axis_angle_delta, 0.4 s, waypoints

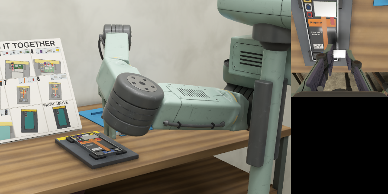R 540 137 69, 0 -1 -100, -19 -98 1, 27. Base. Camera -332 943 477, 67 -70 -26, -72 -69 3

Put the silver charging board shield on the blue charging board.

position: -1.8 3.8 -1.8; rotation: 0.90 0.44 0.02 0.5; gripper: 2.4
base: 0.0 0.0 0.0
